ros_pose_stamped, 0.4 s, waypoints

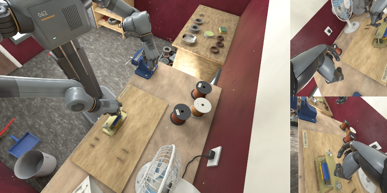R 544 -94 146, 0 0 -100, 51 86 0, 7, tips 17 30 107, 25 63 109, 6 44 75, -13 40 67. L 506 207 230, 0 0 -100, -97 26 0, 9, tips 17 -28 108, 26 -65 109, 6 -43 74, -13 -40 67. Camera 840 -206 790, -32 40 -86, 72 69 5
right_pose: {position: {x: 0.5443, y: -0.0940, z: 0.1461}, orientation: {x: 0.262, y: 0.965, z: -0.002, w: 0.002}}
right_gripper: {position: 0.0073}
right_thumb: {thumb_x: 0.0172, thumb_y: 0.0297, thumb_z: 0.1072}
right_index: {index_x: 0.0254, index_y: 0.0634, index_z: 0.1090}
right_middle: {middle_x: 0.0056, middle_y: 0.0437, middle_z: 0.0746}
right_ring: {ring_x: -0.0131, ring_y: 0.0403, ring_z: 0.0666}
left_pose: {position: {x: 0.5060, y: 0.2073, z: 0.2302}, orientation: {x: 0.608, y: -0.794, z: -0.001, w: 0.000}}
left_gripper: {position: 0.0094}
left_thumb: {thumb_x: 0.0174, thumb_y: -0.0282, thumb_z: 0.1080}
left_index: {index_x: 0.0256, index_y: -0.0648, index_z: 0.1089}
left_middle: {middle_x: 0.0056, middle_y: -0.0433, middle_z: 0.0743}
left_ring: {ring_x: -0.0131, ring_y: -0.0400, ring_z: 0.0668}

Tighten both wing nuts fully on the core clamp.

right_pose: {position: {x: 0.5411, y: -0.0750, z: 0.1467}, orientation: {x: -0.004, y: 1.000, z: -0.003, w: -0.001}}
right_gripper: {position: 0.0075}
right_thumb: {thumb_x: 0.0171, thumb_y: 0.0298, thumb_z: 0.1072}
right_index: {index_x: 0.0255, index_y: 0.0629, index_z: 0.1090}
right_middle: {middle_x: 0.0056, middle_y: 0.0437, middle_z: 0.0747}
right_ring: {ring_x: -0.0132, ring_y: 0.0403, ring_z: 0.0662}
left_pose: {position: {x: 0.5062, y: 0.2072, z: 0.2304}, orientation: {x: 0.608, y: -0.794, z: -0.001, w: 0.000}}
left_thumb: {thumb_x: 0.0173, thumb_y: -0.0283, thumb_z: 0.1080}
left_index: {index_x: 0.0249, index_y: -0.0641, index_z: 0.1089}
left_middle: {middle_x: 0.0056, middle_y: -0.0433, middle_z: 0.0744}
left_ring: {ring_x: -0.0132, ring_y: -0.0400, ring_z: 0.0662}
